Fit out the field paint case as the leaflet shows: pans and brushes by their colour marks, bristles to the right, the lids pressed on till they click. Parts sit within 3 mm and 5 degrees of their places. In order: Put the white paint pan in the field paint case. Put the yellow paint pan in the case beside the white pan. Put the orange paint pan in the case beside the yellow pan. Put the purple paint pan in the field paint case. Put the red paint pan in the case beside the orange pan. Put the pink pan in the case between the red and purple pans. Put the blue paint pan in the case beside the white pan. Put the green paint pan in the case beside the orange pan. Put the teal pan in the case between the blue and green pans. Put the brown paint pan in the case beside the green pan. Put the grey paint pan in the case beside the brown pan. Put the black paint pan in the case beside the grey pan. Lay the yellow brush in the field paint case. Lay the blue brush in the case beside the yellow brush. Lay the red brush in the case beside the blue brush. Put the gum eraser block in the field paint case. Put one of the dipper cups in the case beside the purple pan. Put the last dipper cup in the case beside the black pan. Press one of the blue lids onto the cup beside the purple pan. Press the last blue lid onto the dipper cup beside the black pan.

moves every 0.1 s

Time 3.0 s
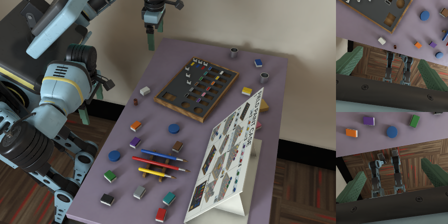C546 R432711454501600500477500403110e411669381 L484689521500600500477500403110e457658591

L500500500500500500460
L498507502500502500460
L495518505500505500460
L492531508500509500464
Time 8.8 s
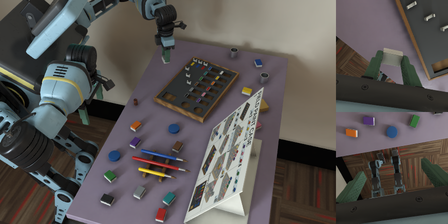C546 R432711454501600500477500403110e411669381 L492744567500600500529500404037e443690627

B505507486
B511515472
B516522459
B520527448
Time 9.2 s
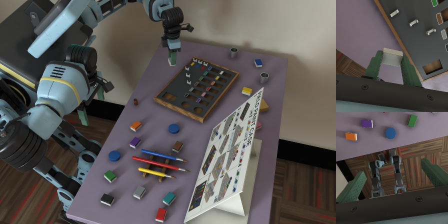C546 R433711453501600500471500404110e407669382 L499744562500600500523500403037e457690625

B523529442
B523529442
B521528446
B518525452
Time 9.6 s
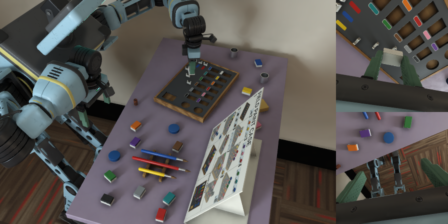C546 R436711450500600500454500411110e397669385 L522744545500600500504500400037e489690615

B514519463
B509511477
hold
hold
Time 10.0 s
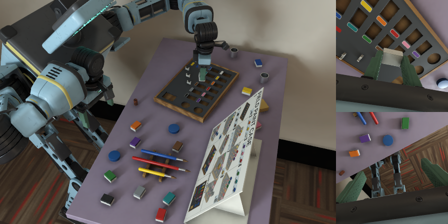C546 R437711449500600500447500415110e393669387 L531744536500600500496500400037e503690609

hold
hold
hold
hold
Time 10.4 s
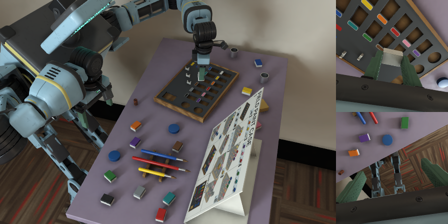C546 R437711449500600500447500415110e393669387 L530744537500600500496500400037e502690610

hold
L501500501500499500500
L509500507500493500500
L517500513500486500500
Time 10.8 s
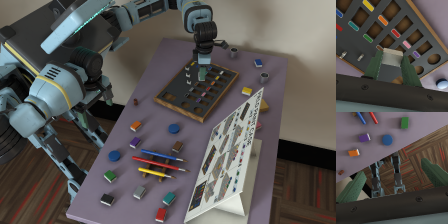C546 R437711449500600500447500415110e393669387 L531744538500600500501500400037e502690610

L520500515500483500500
L521500516500482500500
L522500517500482500500
L523500517500482499500
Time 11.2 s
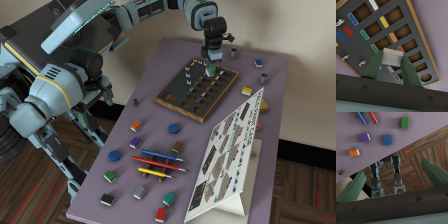C546 R437711449500600500447500415110e393669387 L541744545499600500527500404037e501691612

L522500516500482499500
L522500516500482500500
L522500517500481500500
L522501516501482500500
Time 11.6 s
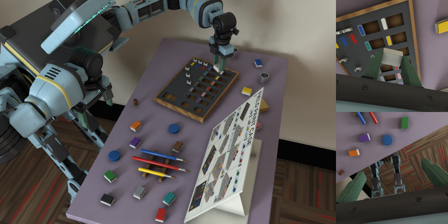C546 R437711449500600500447500415110e393669387 L549744551500600499550500413037e501692612

L522503516501482500500e501497497
L521506515500482499500
L518511513500482499500
L514517511500483500500
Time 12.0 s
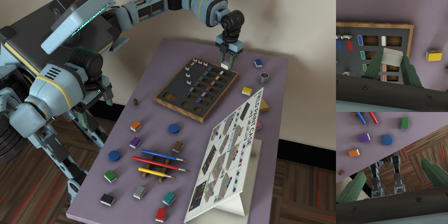C546 R437711449500600500447500415110e393669387 L559747559500600500574500433037e502692611

L509521507500485500500
L504522503500489499500
L501514501500494499500
hold
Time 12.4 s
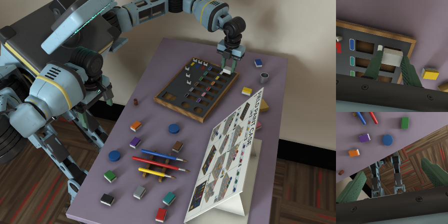C546 R437711449500600500447500415110e393669387 L562755561500600500584500446037e502695611

hold
hold
L500501499503501500500
L499502499508501501500
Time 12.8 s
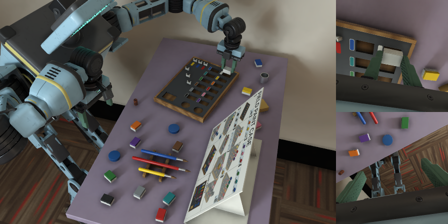C546 R437711449500600500447500415110e393669387 L562756561500600503584501446037e502694610

L499502499512500501500
L499502499513500500500
L499503499510500500500
L499505500
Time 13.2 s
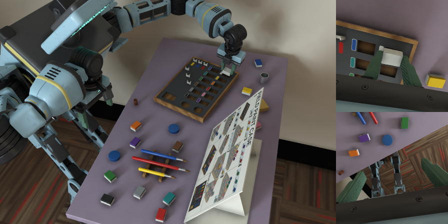C546 R437711449500600500447500415110e393669387 L561757560499598519584510447037e506693604

L499506501
L500505501
L500504500
L500502498
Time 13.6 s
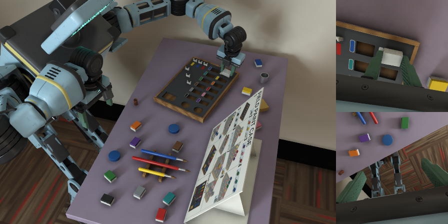C546 R437711449500600500447500415110e393669387 L561759561499598519584510447037e506694604

L501500496
L501501496498500500500
L501502498494500500500
L500503500491501500500
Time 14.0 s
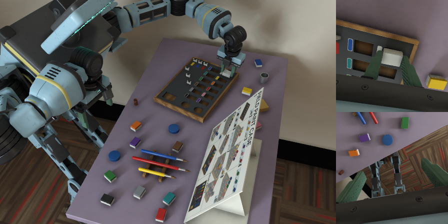C546 R437711449500600500447500415110e394669387 L561759560499599513584508447037e506695604

L500504500491501500500
L500506500491500499500
L500504500492500499500
hold
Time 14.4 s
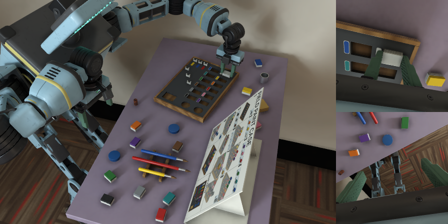C546 R437711449500600500447500415110e393669387 L561761560500600501584500446037e503696609

hold
L500501500500500501510
L500501500500500500506
L500501500500500500500
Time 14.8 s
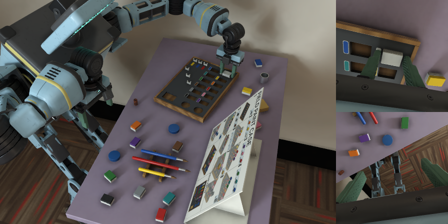C546 R437711449500600500447500415110e393669387 L561761560500600501584501446044e503696610

hold
hold
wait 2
L500487500
Re500500500 L501473498500500500510e500489499
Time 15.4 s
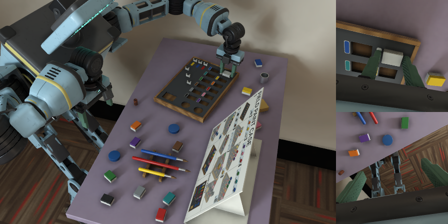C546 R437711449500600500447500415110e393669387 L561759560500600501584501446043e503696610

L507464490500498500500
L515463481500496500500
L524475470500496500500
L530489462500496500500
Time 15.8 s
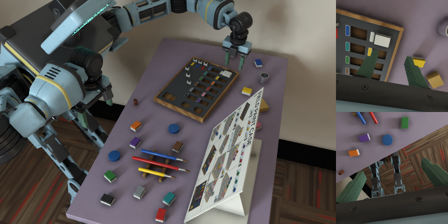C546 R437711449500600500447500415110e393669387 L568745552500600501586500450053e507690601

L532501460500495500500
L530508462500495499500
L521516473499497499500
L512521485500498499500
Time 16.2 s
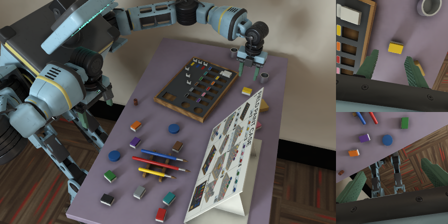C546 R437711449500600500447500415110e393669387 L579747537499600500589501455053e514692578

L506515495
hold
hold
hold
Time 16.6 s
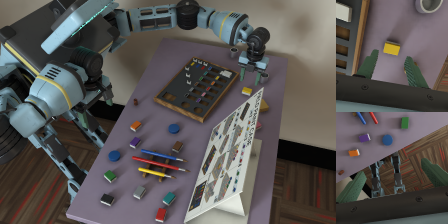C546 R437711449500600500447500415110e393669387 L581752535500600500590500456053e515694576

L500515500
L499528500499501500500
L499531501
L500524500e500507499
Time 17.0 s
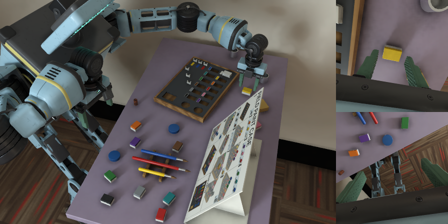C546 R437711449500600500447500415110e393669387 L580760535500600500589500455053e515698576

L500514500
hold
hold
L500500500500500500460
